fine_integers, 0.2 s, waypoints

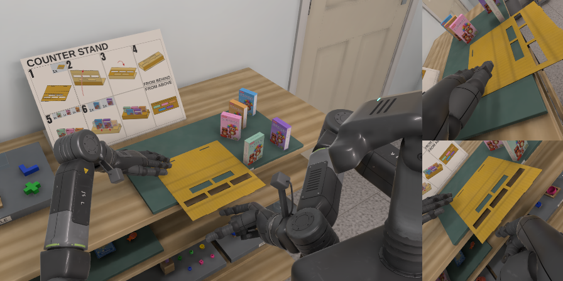R 358 157 83, 43 80 -41, 72 -58 -39, 72, tips 15 -12 123, 16 106 124, 6 43 75, -10 40 66, -21 39 60. L 577 277 35, 3 -6 -100, -38 92 -7, 29, tips 55 -104 75, 26 -141 100, 4 -153 102, -18 -145 97, -39 -121 88. Base. Camera -110 377 697, 73 -32 -60, -40 -92 0
35813,15686,8262,-20393,-6777,-10114,7170,1511,-1227,12300,1558,10550,12381,650,4335,7452,-1007,4013,6596,-2113,3920,5985,57673,27679,3486,-6091,30664,-1052,2870,5532,-10355,7468,2632,-14135,9980,434,-15315,10191,-1788,-14460,9705,-3927,-12081,8802,0,0,0

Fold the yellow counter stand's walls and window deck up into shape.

36837,15797,6859,-20364,-6806,-10225,7099,1492,-1200,12307,1574,10564,12422,665,4303,7444,-1069,3957,6643,-2080,3929,5977,58037,27555,1953,-6092,30663,-1046,2887,5532,-10353,7470,2640,-14380,9641,447,-15293,10144,-1795,-14463,9700,-3975,-12254,8550,8,-25,0
